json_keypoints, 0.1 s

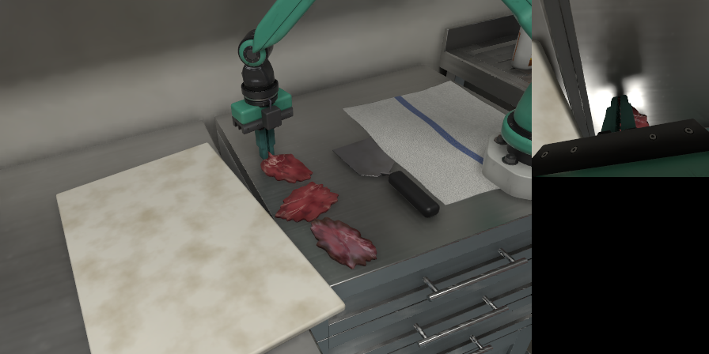R 485 100 12, 0 0 -100, -56 -83 0, 4. Camera 129 760 507, 39 -70 -60, -90 -42 -9
{"arm": {"points": [485.0, 100.1, 132.0, 491.7, 110.0, 12.0, 478.3, 90.3, 12.0]}}

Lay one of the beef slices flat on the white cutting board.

{"arm": {"points": [485.0, 100.2, 132.0, 492.4, 111.2, 12.0, 477.5, 89.1, 12.0]}}
